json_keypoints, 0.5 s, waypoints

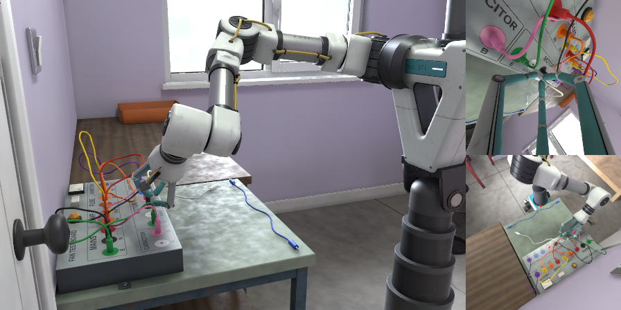R 656 -197 107, 14 -71 -69, 22 -66 72, 10, tips 0 -20 200, 7 0 196, -7 0 196. Base. Camera 767 720 474, -31 -91 -29, -95 32 -1
{"arm": {"points": [639.2, -112.3, 190.5, 652.6, -187.5, 96.7, 659.1, -207.1, 118.1], "thumb": [0.0, -19.9, 199.8], "index": [7.1, 0.3, 195.8], "middle": [-6.8, -0.1, 196.0]}, "base": [0.0, 0.0, 0.000]}

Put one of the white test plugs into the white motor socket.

{"arm": {"points": [645.6, -110.3, 183.6, 658.9, -184.4, 88.7, 666.0, -206.1, 112.3], "index": [-8.6, -1.6, 190.0], "middle": [8.8, -1.9, 189.9]}, "base": [-0.1, -0.1, 0.000]}
